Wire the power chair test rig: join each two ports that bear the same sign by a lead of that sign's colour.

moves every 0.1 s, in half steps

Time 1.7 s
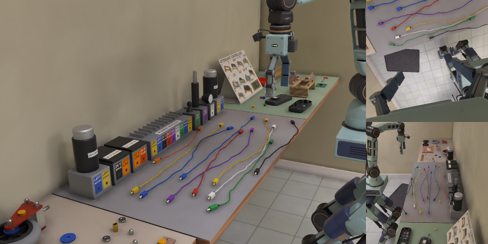C519 R574583561501600500551499586138e649505603

hold
B500501500
B502504500
B504509500
B505513500
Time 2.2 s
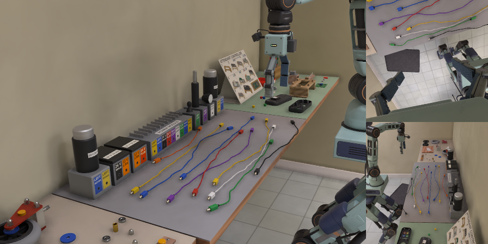C519 R572583560501600500551499586138e648505602

B507517500
B508520500
B510524500
B511528500
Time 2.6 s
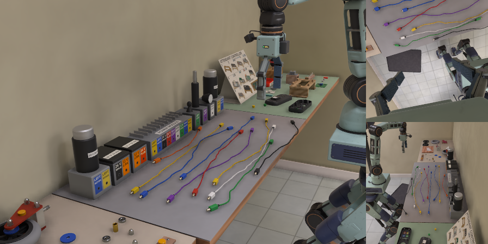C519 R565583554501600500551499586138e641505597

B512531500
B513532500
B514534500
B515536500
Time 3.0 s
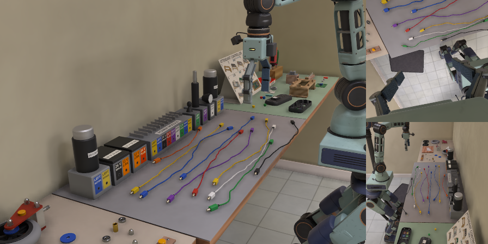C519 R553583545501600500551499586138e629505587

B515537500
B515538500
B515538500
B515538500
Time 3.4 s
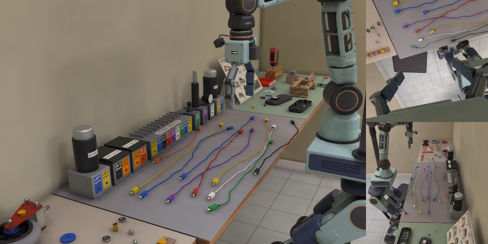C519 R539583534501600500551499586138e615505576

B515537500
B514535500
B514533500
B513530500
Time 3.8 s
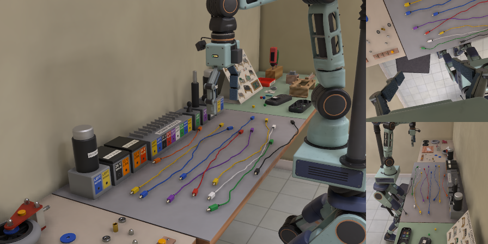C519 R526583523501600500551499586138e601505566

B512528500
B510525500
B509523500
B507519500
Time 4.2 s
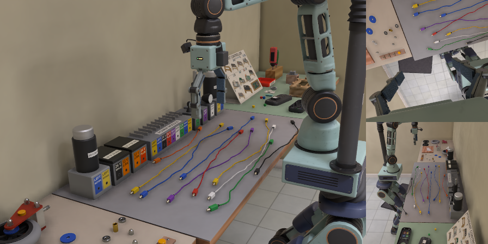C519 R516583516501600500551499586138e592505558

B506514500
B504510500
B503507500
hold
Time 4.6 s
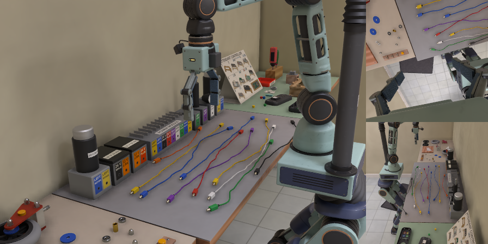C519 R512583512501600500551499586138e587505555

hold
hold
hold
R498502504500498500460
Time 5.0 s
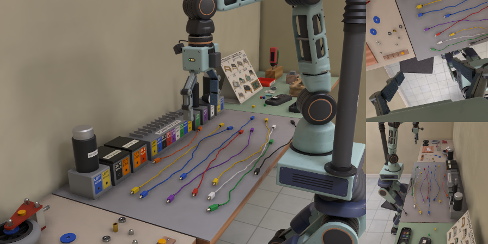C519 R512583512501600500551499586138e587505555

R491514522502492502460
R484526545506482504460
R476538563508474504460
R471544573510470506460
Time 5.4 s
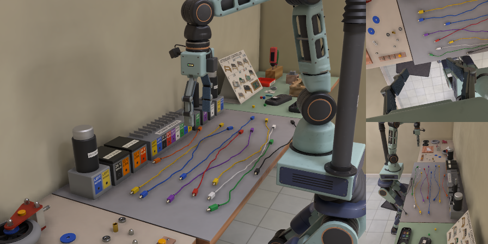C519 R508588521499600504540497592108e588505556

R469550581510468506460
R471550581510466508460
R469548581512466510460
R471546581512466510462
